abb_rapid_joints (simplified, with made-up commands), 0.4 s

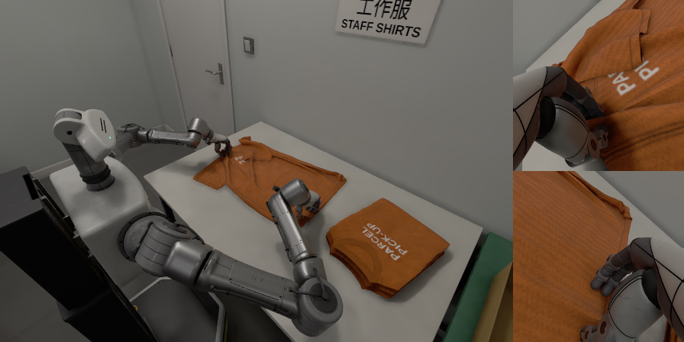R joints 39 65 -44 125 41 -76 62, 616 -289 17, 1 0 -100, 100 3 1, 47, tips 13 17 134, 25 80 135, 7 80 135, -12 80 132. L joints 44 63 -48 121 44 -71 56, 641 267 15, 1 0 -100, -99 15 -1, 2, tips 19 -50 127, 23 -66 133, 7 -68 133, -11 -73 132. Torso joints 581. Base. Camera 4 -648 792, 54 56 -63, 71 -70 -2
T_ROB_R: MoveAbsJ [39.4,65.5,-44.5,125.3,41.1,-76.1,62.4], v10, fine, tool0;
T_ROB_R: g_MoveTo 47.3;
T_ROB_R: Set_thumb [13.0,16.7,134.0];
T_ROB_R: Set_index [25.0,80.2,135.4];
T_ROB_R: Set_middle [6.6,80.2,135.1];
T_ROB_R: Set_ring [-11.6,79.7,131.5];
T_ROB_L: MoveAbsJ [43.8,63.5,-48.0,120.7,43.7,-71.0,55.9], v10, fine, tool0;
T_ROB_L: g_MoveTo 1.6;
T_ROB_L: Set_thumb [19.0,-49.6,127.1];
T_ROB_L: Set_index [23.4,-66.4,133.1];
T_ROB_L: Set_middle [6.7,-68.3,132.9];
T_ROB_L: Set_ring [-11.4,-72.6,131.6];
Set_torso [581.2];
Set_base [0.0,0.0,0.0];

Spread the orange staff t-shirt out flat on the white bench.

T_ROB_R: MoveAbsJ [39.7,64.8,-44.8,123.9,41.0,-75.6,61.9], v20, fine, tool0;
T_ROB_R: g_MoveTo 33.6;
T_ROB_R: Set_thumb [14.3,23.6,134.0];
T_ROB_R: Set_index [25.1,72.3,135.4];
T_ROB_R: Set_middle [6.6,72.2,135.1];
T_ROB_R: Set_ring [-11.5,71.5,131.5];
T_ROB_L: MoveAbsJ [44.2,62.6,-48.4,119.1,43.7,-70.7,55.3], v20, fine, tool0;
T_ROB_L: g_MoveTo 0.0;
T_ROB_L: Set_thumb [20.0,-67.4,119.5];
T_ROB_L: Set_index [22.6,-47.1,127.4];
T_ROB_L: Set_middle [6.0,-57.8,130.6];
T_ROB_L: Set_ring [-11.4,-64.0,131.8];
